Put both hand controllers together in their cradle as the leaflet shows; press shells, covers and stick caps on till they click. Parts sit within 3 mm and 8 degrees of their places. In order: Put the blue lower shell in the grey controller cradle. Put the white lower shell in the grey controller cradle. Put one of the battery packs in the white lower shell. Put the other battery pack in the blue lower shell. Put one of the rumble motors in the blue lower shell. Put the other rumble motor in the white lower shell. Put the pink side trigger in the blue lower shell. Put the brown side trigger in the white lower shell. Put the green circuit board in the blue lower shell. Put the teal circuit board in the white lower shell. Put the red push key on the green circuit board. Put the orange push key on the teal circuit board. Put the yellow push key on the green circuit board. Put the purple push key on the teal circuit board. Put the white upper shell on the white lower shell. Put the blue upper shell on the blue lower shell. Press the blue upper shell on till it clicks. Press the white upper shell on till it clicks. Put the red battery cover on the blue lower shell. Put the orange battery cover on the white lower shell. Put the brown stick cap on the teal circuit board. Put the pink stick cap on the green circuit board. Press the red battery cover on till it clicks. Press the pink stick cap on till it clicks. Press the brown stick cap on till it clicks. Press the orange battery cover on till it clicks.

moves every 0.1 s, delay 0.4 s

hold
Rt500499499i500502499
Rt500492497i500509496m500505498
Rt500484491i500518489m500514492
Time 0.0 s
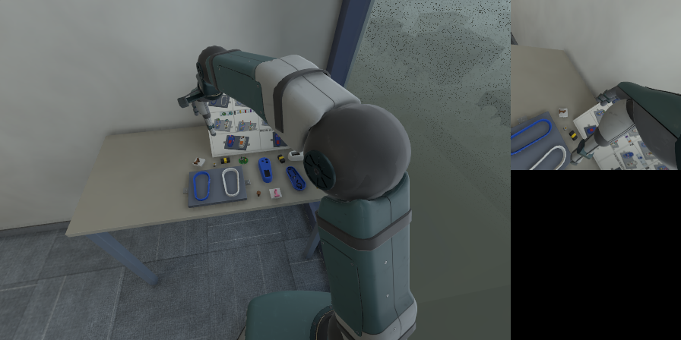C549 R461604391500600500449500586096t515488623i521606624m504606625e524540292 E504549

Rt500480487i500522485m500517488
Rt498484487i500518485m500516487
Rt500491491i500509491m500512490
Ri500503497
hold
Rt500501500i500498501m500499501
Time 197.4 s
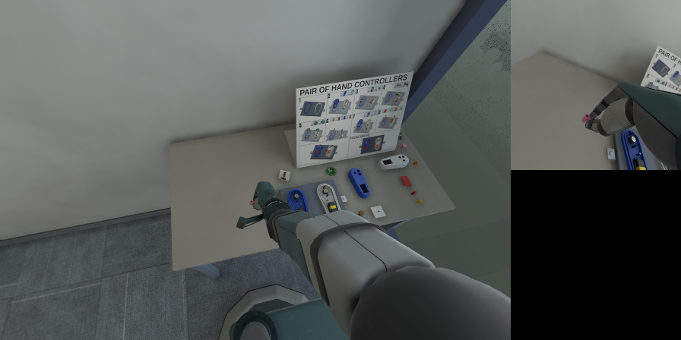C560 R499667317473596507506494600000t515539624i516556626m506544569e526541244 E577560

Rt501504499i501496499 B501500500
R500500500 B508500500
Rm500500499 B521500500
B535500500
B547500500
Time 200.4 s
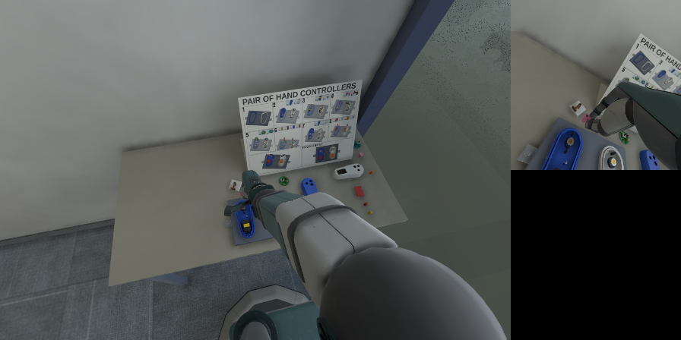C560 R491666323480598504492495600000t516539624i516556625m506544569e523544247 E577560

R500513499499499499500
hold
hold
hold
R501502499501501501500
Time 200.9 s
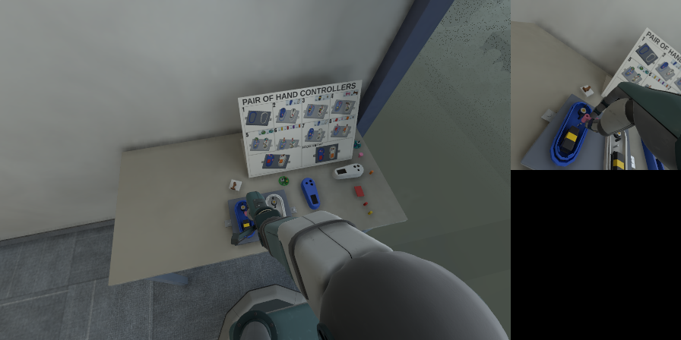C560 R495674311483599503488495599000t516539624i516556625m506544569e522544246 E577560

R501505499502501502500
R501505499502501501500
R500504500
R500503500
R500503500
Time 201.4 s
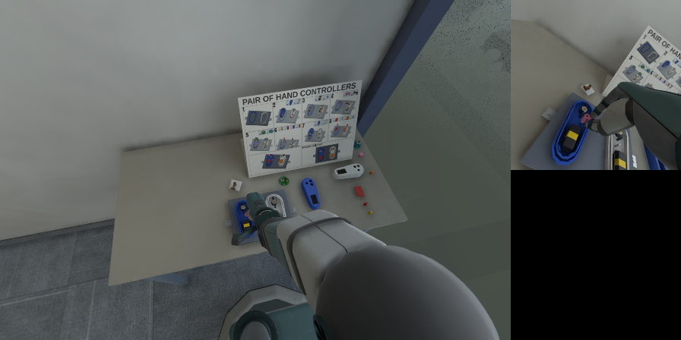C560 R495675311483598504488494599000t516539624i516556625m506544569e522545248 E577560

hold
R500501500
hold
hold
R500502499
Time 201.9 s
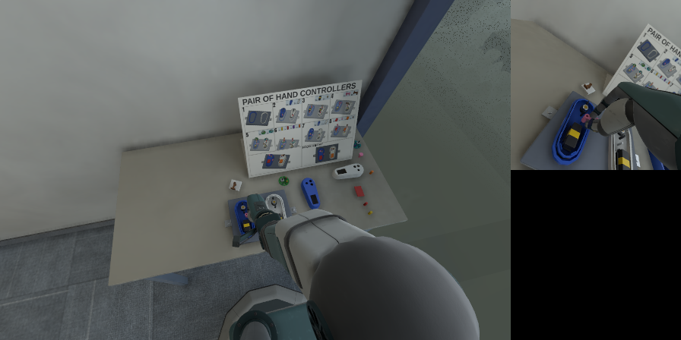C560 R495677311482598505489493599000t516539624i516556625m506544569e521546250 E577560

R500504499
R500506500
R500506500
hold
hold
hold
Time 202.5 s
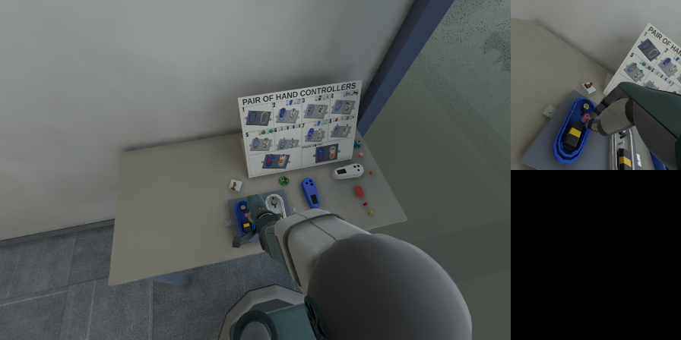C560 R495678311482598505489493599000t516539624i516556625m506544569e521547251 E577560

Rt501502499i500498499
Rt500501500i500499500
Rt500499500i500501500
Rt500497500i500503500
Rt500495500i500503500
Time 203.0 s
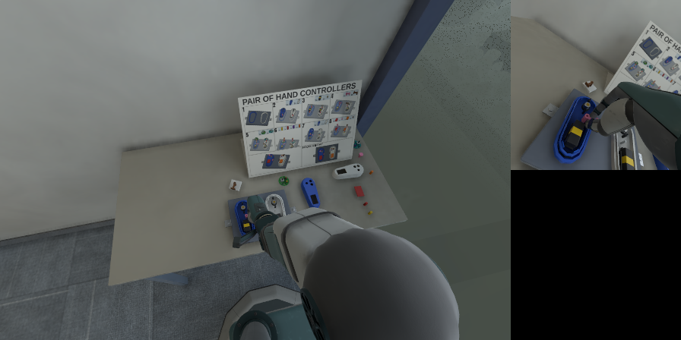C560 R495680311482598505489493599000t516539624i516556625m506544569e521548252 E577560

Rt500496500
Rt500496501
hold
Rt500496501
hold
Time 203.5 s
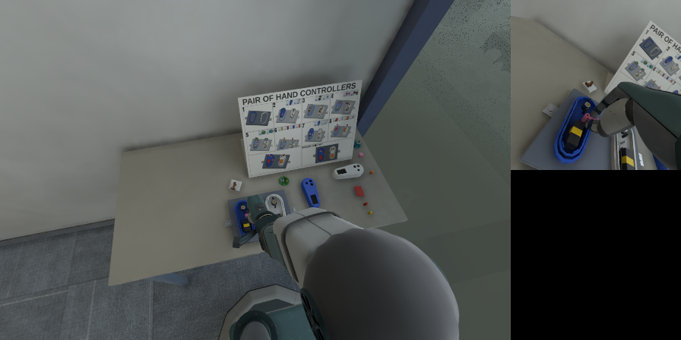C560 R495680311482598505489493599000t516538624i516559626m506544569e521548252 E577560

hold
R500498500t500496501
R500494500t500491501i500505500m500500501
R500488500t500490500i499508500m500500502
R500485499t500494500m500500502
R500489500t500498499m500500502
Rm500500502
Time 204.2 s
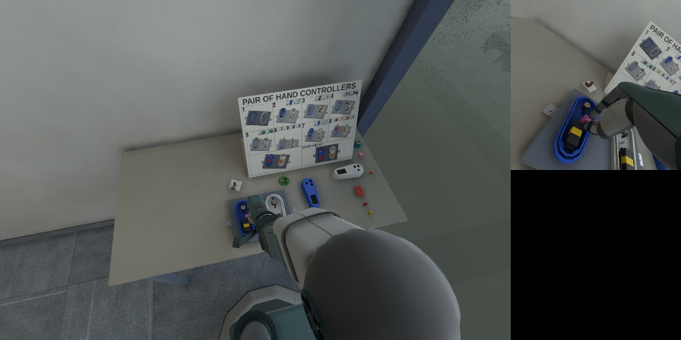C560 R495680311482598505489493599004t516534625i516560626m506544569e521548251 E577560

Rm500500502
Rm500500502
R500499500t500504500i500496499
R498493502500498499500i500495499
R496487507501496497500i500497500
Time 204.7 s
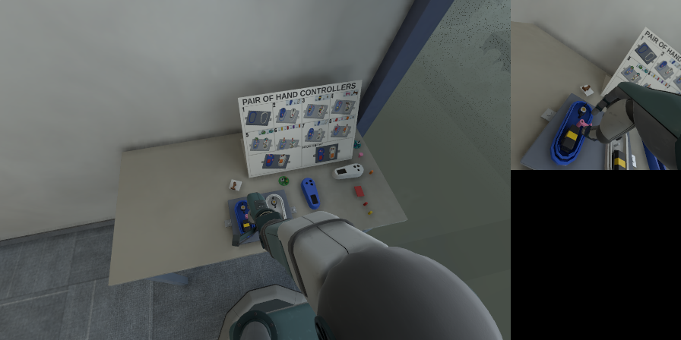C560 R495675311482598505489493599016t516526624i515568626m506544572e522544247 E577560

R491489518501492494500i500497500
R485493530501489491500t500499500i500501500
R481496537501487490500t500503499i500497499m500500499
R480498538502486490500t499501500i499500500m500500501
R480500538502486490500
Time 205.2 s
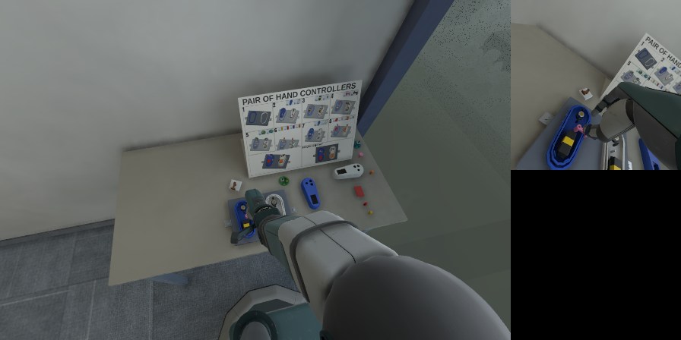C560 R493671315487599505482493598010t516529624i516564625m507544574e522544246 E577560

R480503537502486490500
R482509533502486490500
R486515527502487491500
R492518515502491494500
R497518505502494496500
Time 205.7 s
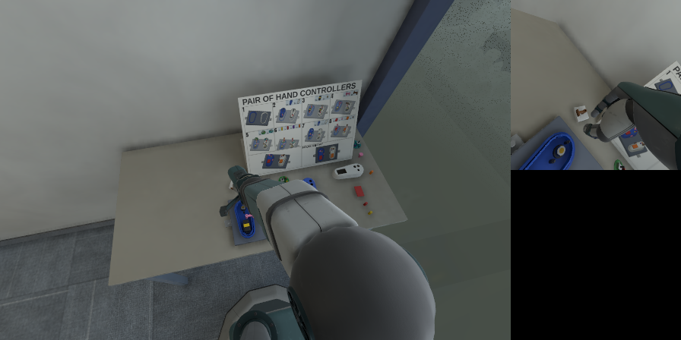C560 R484670334503600506459496591009t515530624i515563625m507544574e518549252 E577560

R499511500
hold
R500500499
hold
hold
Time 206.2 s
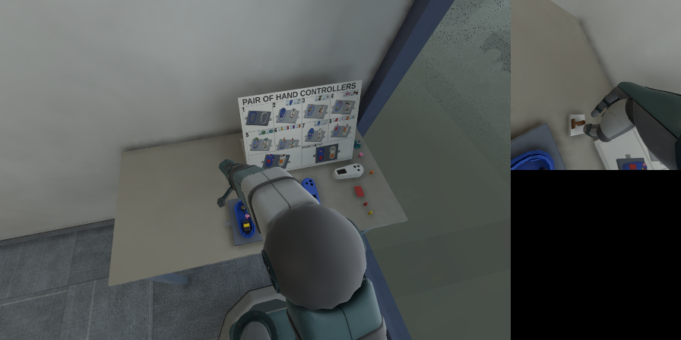C560 R480678343515598510443500582009t515530624i515564625m507544575e514560261 E577560

hold
R500507499t500502500i500498500m500500499
R501513499m500500498
R501512500m500499500
R500507500t500502500i500498500m500500499
R500504499t500500501i500499500m500500501
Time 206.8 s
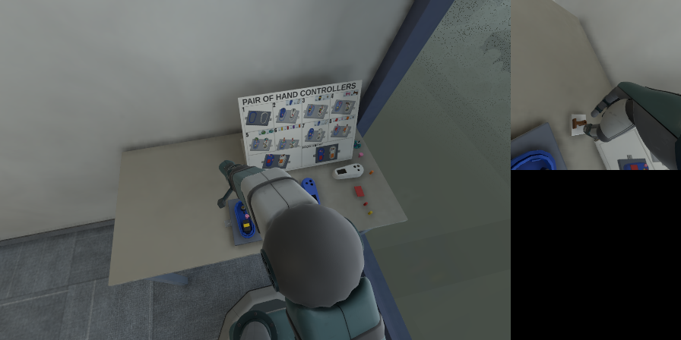C560 R480679343514598510443500582009t515530624i515563625m507544575e513560262 E577560

R500503500i500501500
Rt500499500i500501500
hold
Rt500506499i500495500
Rt500506500
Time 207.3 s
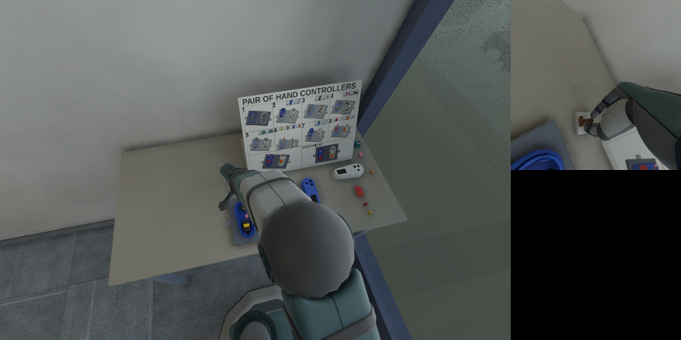C560 R480684343514598510443500582005t515533624i515561625m507544573e513563264 E577560

Ri501495500
Rt500502499i500497499m500500499
Rm500500498
Rt500504499i500496499m500500497
hold
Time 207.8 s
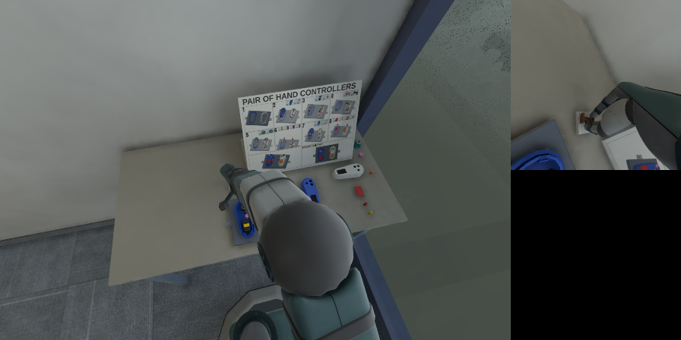C560 R480684343514598510443500582000t515536625i516558626m507544574e513564264 E577560

hold
Rm500500499
hold
R499500499501496498500
R499500499504492495500
R499500498506488493500
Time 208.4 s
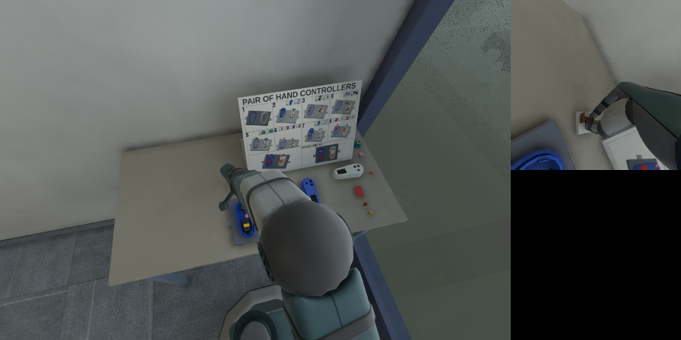C560 R480684343514598510443500582000t515537625i516557626m507544571e513564264 E577560

R499501497508485491500
R499501497511482489500
R499501497514481488500
R500502496516481488500
R500502496517483489500
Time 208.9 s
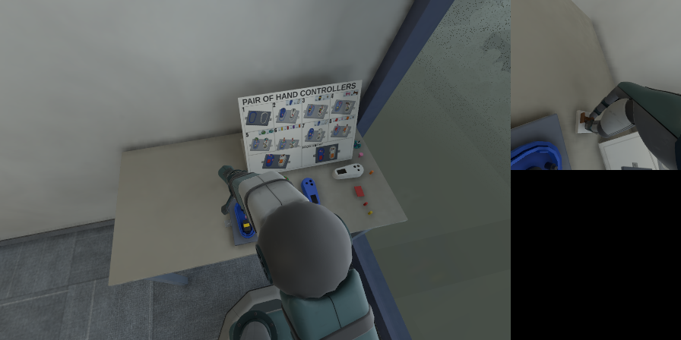C560 R480684343520596519433500574000t515537625i516557626m507544571e512563263 E577560

R500502496516486491500
R500502497515489492500
R500502498512491494500
R500501498509494496500
R500501499505497498500
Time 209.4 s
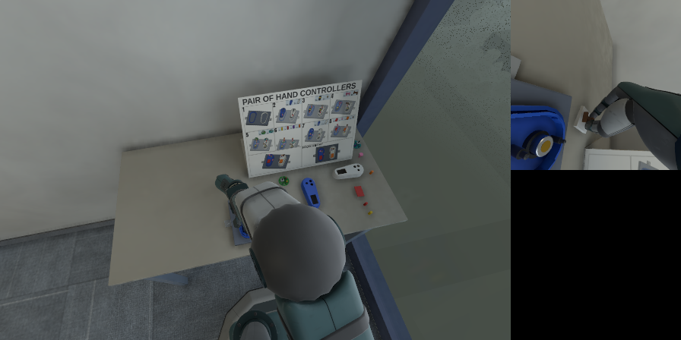C560 R480684343528581552412500547000t515537625i516557626m507544571e510563263 E577560

R501501500502499499500
R501500500
hold
hold
hold
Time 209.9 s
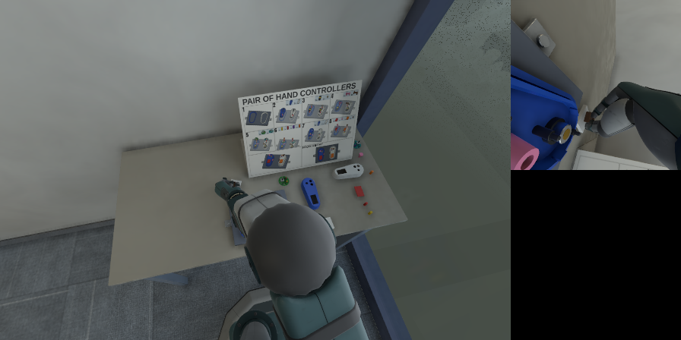C560 R480684342527568568407500537000t515537625i516557626m507544571e509566264 E577560

Rt501503499
Rt500501500i500499500
Rt500499500i500501500
Rt500498500i500502500
Rt500496500i500504500
Rt500496500
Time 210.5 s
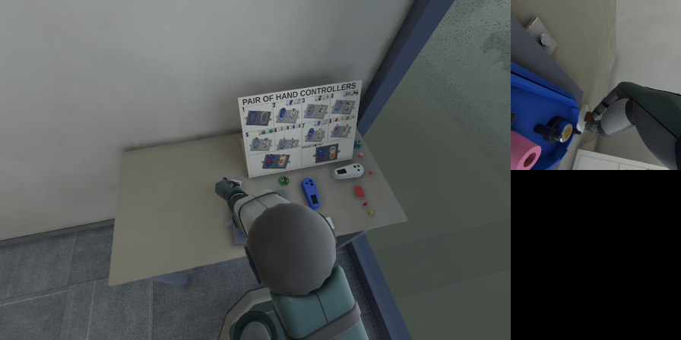C560 R480684342527568568407500536000t515537624i516557626m507544571e509566264 E577560

Rm500500501
Rt500499500m500500502
hold
Rm500500502
hold
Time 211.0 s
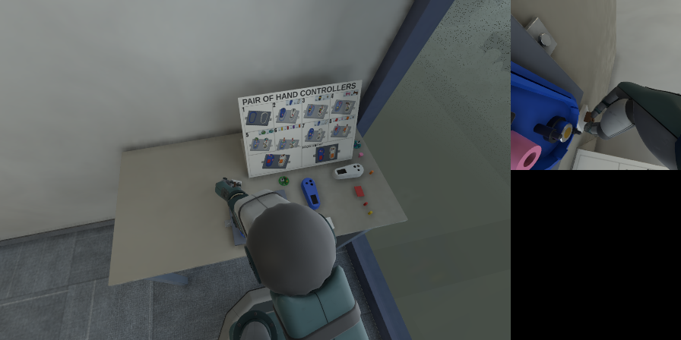C560 R480684342527568568407500537005t515532625i516561626m507544571e509566264 E577560

hold
R500489500
R500478500499501502500m499500501
R501470501496508510500
R504467502492515518500t500496500i499504500
R514470505490519522500t500484500i499516500
R525477507491522522500t500483500i499517500
R532486509492523523500i500512499
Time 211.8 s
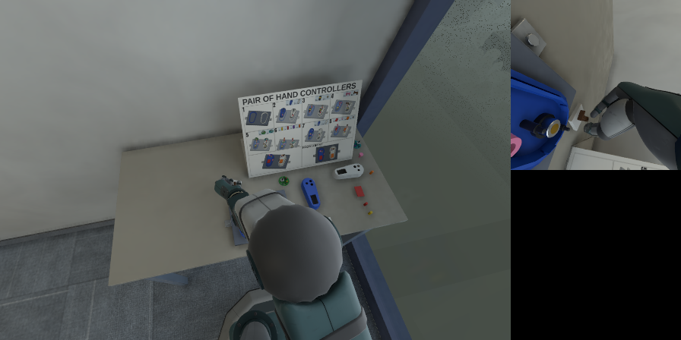C560 R480680342527568568407499537006t515532625i516562626m506544574e510563262 E577560

R535493509492524523500
R536497510493524523500
R537499509494523522500
R537501509494523523500
R537502509495524523500
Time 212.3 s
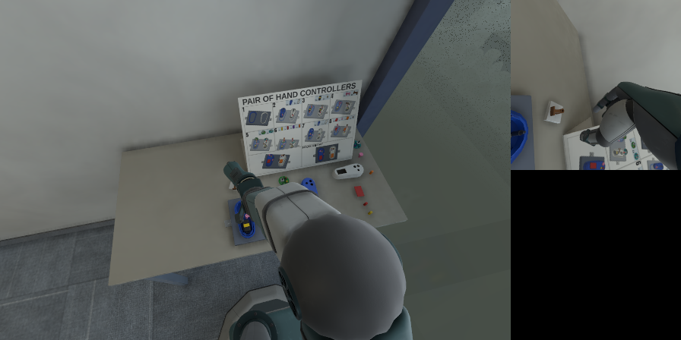C560 R488667344517586548431475569030t515516625i515578626m506544574e518553256 E577560

R537505508496524523500
R537508508497523523500
R535508507497522522500
R532507506498520520500
R527506505499516516500
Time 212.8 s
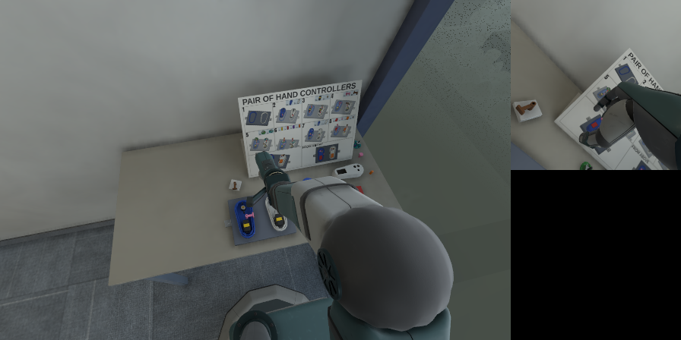C560 R507667349495594534482466592033t515514625i515579625m506544574e527553259 E577560

R520505503500512512500
R511503501500506506500
R504501500500502502500
R501499500
hold
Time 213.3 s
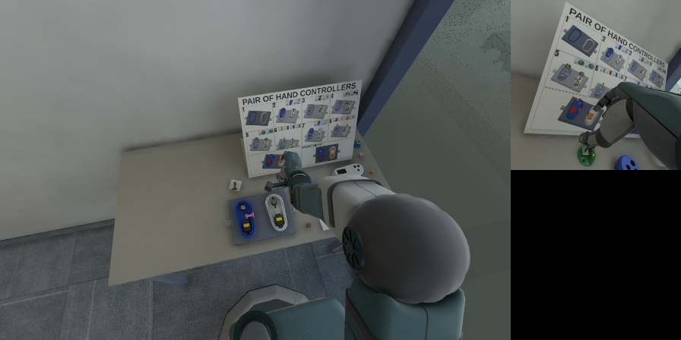C560 R522671352472589536530473592033t515514625i515579625m506544574e534556263 E577560

hold
hold
B497500500
B488500500
B474500500
B461500500
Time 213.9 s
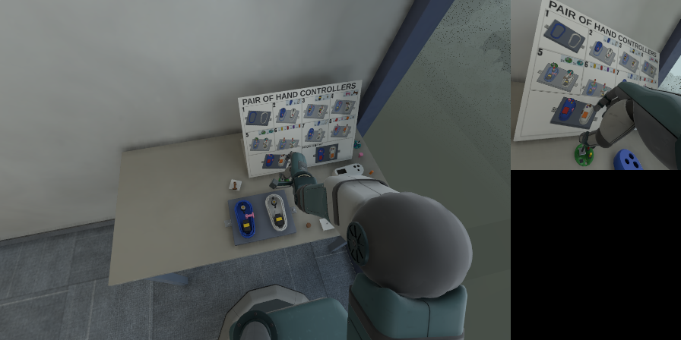C560 R525671353469587537537475590033t515514625i515579625m506544574e536557264 E577560

B451500500
B444500500
B439500500
B437500500
B438500500
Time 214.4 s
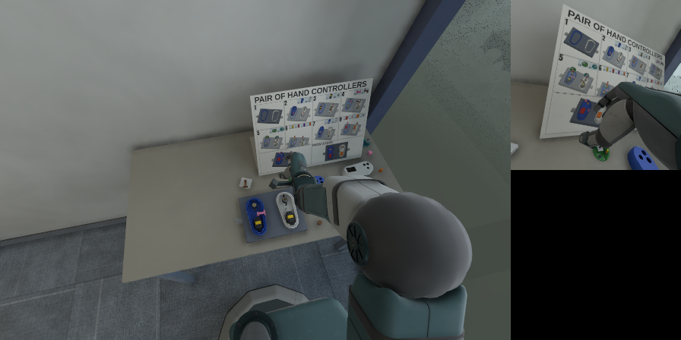C560 R525671353469587537537475590033t515514625i515579625m506544574e538557264 E577560

B443500501
B451500501
B461500500
B473500500
B486500500
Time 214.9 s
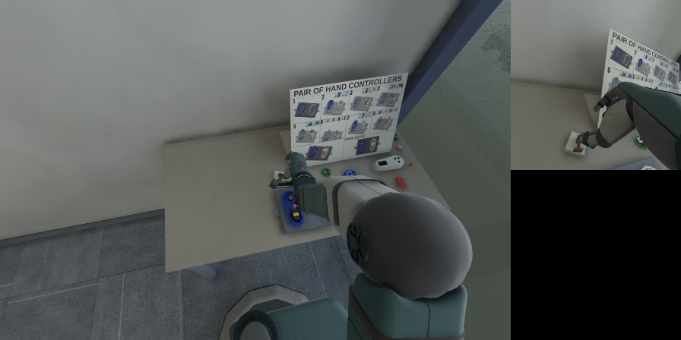C560 R525671353469587537537475590033t515514625i515579625m506544574e539557264 E577560

hold
hold
hold
hold
hold
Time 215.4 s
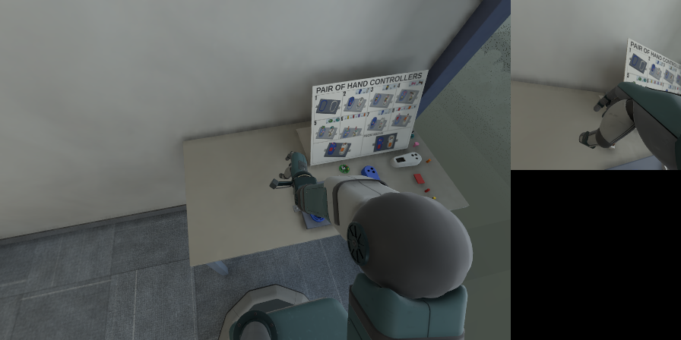C560 R525671353469587537537475590033t515514625i515579625m506544574e536557264 E577560

hold
R507498501500504504500
R515496503500509509500
R526495505500514514500
R532498506500518518500
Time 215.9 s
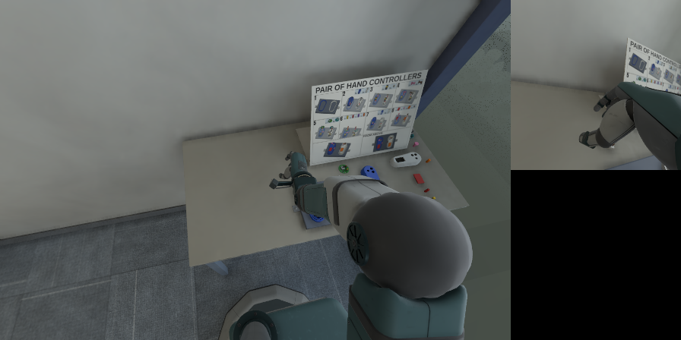C560 R525671353469587537537475590033t515514625i515579625m506544574e536557264 E577560

R530509505500519519500
R524520503501517519500
R515524502501513515500
R506522500500508510500
R502513499500504505500
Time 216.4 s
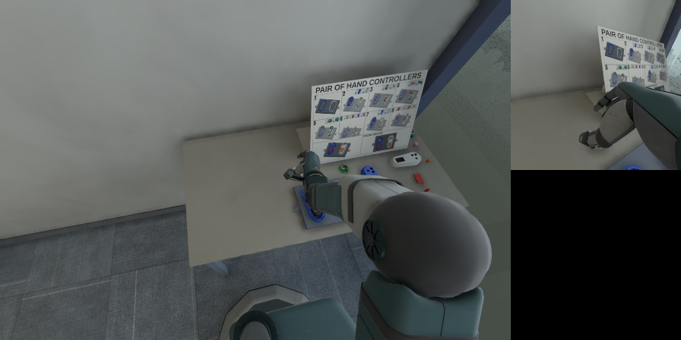C560 R536670355458579546561487578033t515514625i515579625m506544574e540557264 E577560

hold
hold
hold
hold
hold
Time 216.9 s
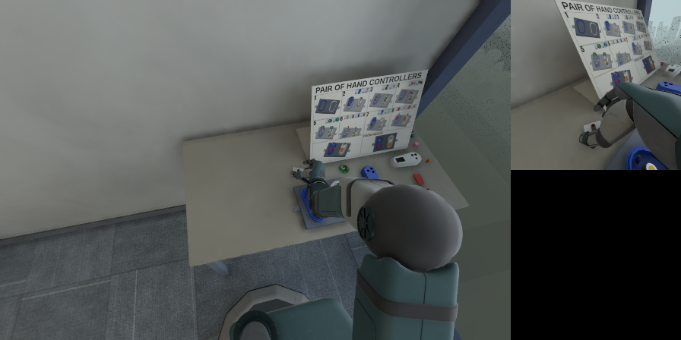C560 R540679356452569554575501567033t515514625i515579625m506544574e543565270 E577560

R500506500501501501500t501514500i500488500
R501512499502501501500
R501512500t500513500i500488500
R500508500t500502499i500498500
R500504499t500502499i500497499m500500498
R500503499i500499500m501500500
Rt500502500i500497500m500500499
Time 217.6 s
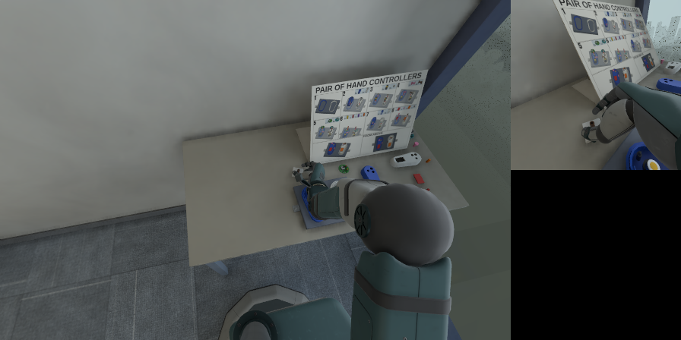C560 R541683356451568555575500566016t515526625i515569625m506544574e543568271 E577560

Ri500498500m500500498
Rt500503500i500496500m500500501
Rt500503500i500496500
Rt500503500i500496500
Rt499503500i500495500
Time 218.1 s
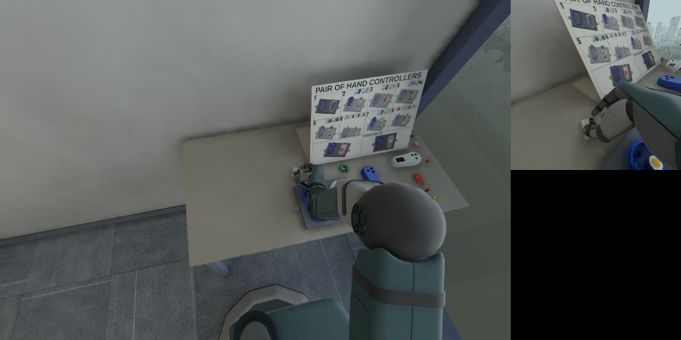C560 R541685356451568555575500566010t515529624i515565625m506544573e544570273 E577560

Rt499503500i500496500
Rt500503500i501496500
Rt500501500
Rt500502499i500497499m500500498
Rm500500497
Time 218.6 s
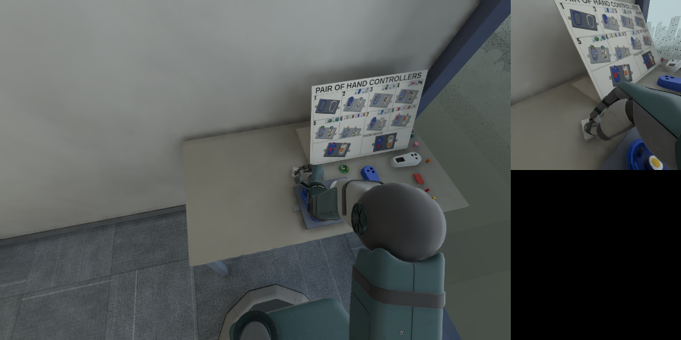C560 R541684356451568555575500566003t515533624i516559625m506544574e544570273 E577560

Rm500500497
hold
Rt501502500
Rm500500499
hold
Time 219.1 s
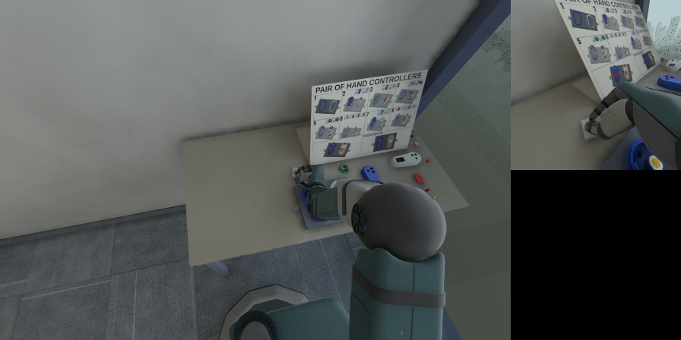C560 R541684356451568555575500566000t515535624i516556625m506544572e544570273 E577560

R500499500497498498500
R500498501494496495500
R499498502493494493500
R499498502492493492500
R499498502491492491500
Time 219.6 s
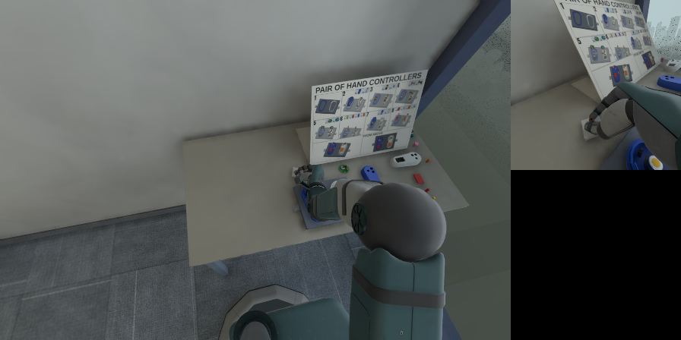C560 R541685356452568555575500566000t515535624i516556625m506544571e544570273 E577560

R499498502491490489500
R499498503490488488500
R499498503489486486500
R498498502490482484500
R497498502491480484500
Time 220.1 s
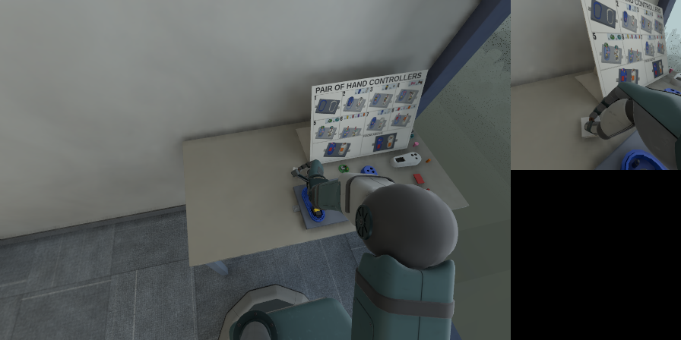C560 R540684357457582538566500575000t515535624i516556625m506544571e543566271 E577560

R497498503492479484500
R497499502494478484500
R497499501496478484500
R497499501497478484500
R497500501498478485500
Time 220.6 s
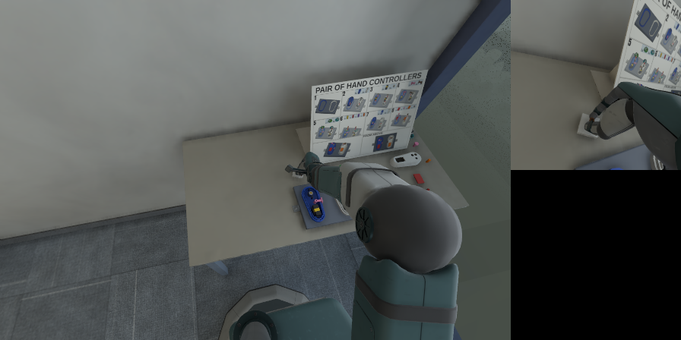C560 R540684357475596511539500592000t515535624i516556625m506544571e542565269 E577560

R497500500500480486500
R497500499501483488500
R497500499501485489500
R498500499501487491500
R498500499502489492500
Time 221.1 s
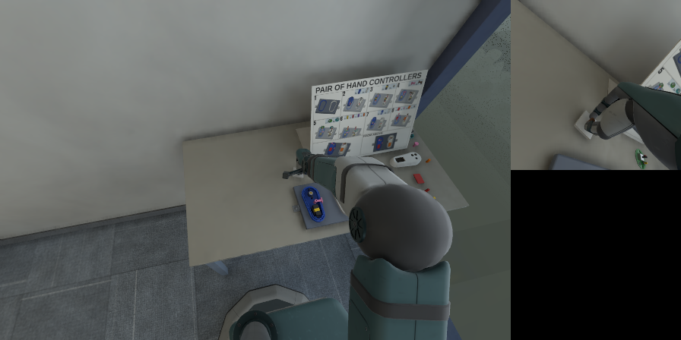C560 R540684357503600500499500600000t515535624i516556625m506544571e541565270 E577560

R498500499502491493500
R499500499501493495500t499502500
R500500499501496497500
R500500500
hold
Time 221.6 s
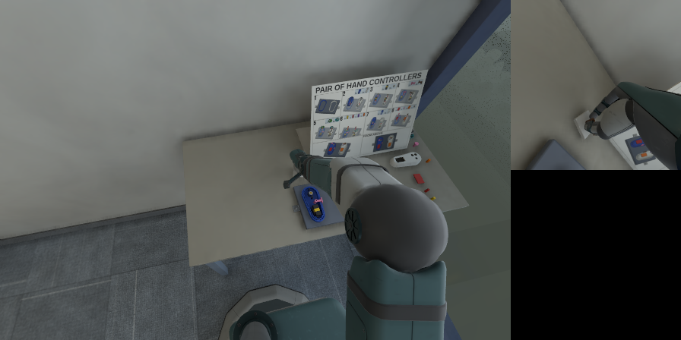C560 R539684357521598506474500597000t515535624i516556625m506544571e539565270 E577560

hold
Ri500499500
Rt500501500
Rt500499500i500501500
Rt500496500i500503500
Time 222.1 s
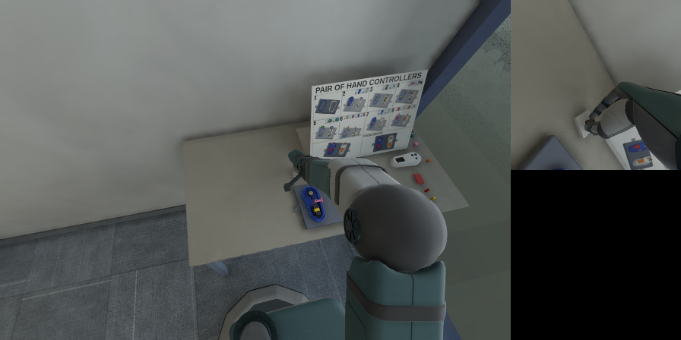C560 R539684357524597508469500595000t514535625i516556625m506544571e539565270 E577560

hold
hold
Ri499502500m500500502
Rt501501500
Ri500502500m500500502
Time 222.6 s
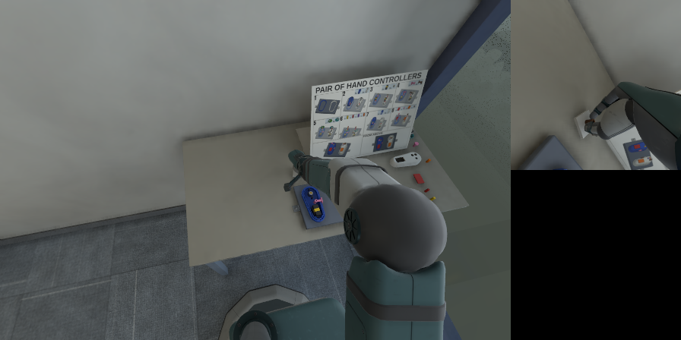C560 R539684357524597508469500595004t514532625i516559625m506544570e539565270 E577560

Rm500500502
Ri500501500
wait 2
R500490499
R500481499500502501500
R501480500501510508500
R503487500501519515500t500494500i499506500
R507493500501525519500
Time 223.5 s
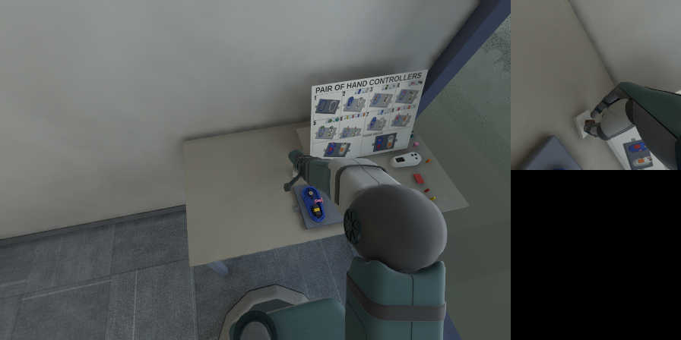C560 R539684357524597508469500595006t515532625i516561625m507544574e539565270 E577560

R511496498502526520500
R511499498502525519500i500502500
R510503498502523517500
R507506499502517513500
R503507499501511509500
